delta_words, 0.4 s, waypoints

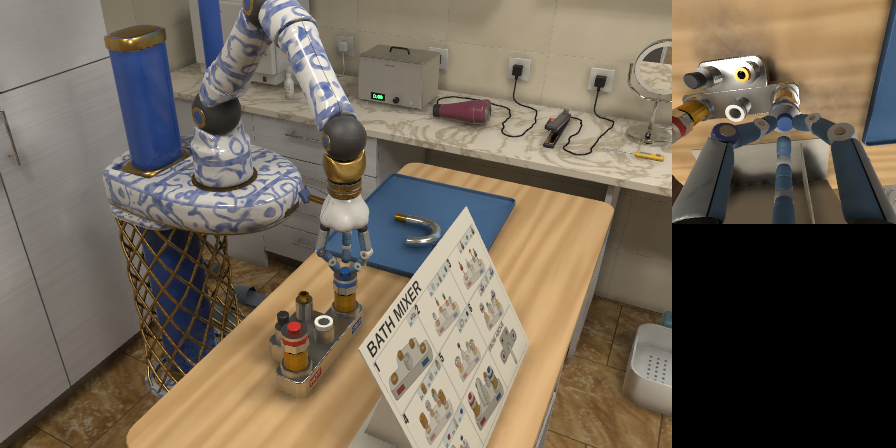R 6 656 948, 0 100 0, 91 0 41, 21, tips 0 -18 147, 17 10 147, -16 9 147. Base. Camera 810, -1 52 86, 100 2 0

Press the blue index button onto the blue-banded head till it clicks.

R down 5 close 16t500508500i492495500m508495500 B500500500
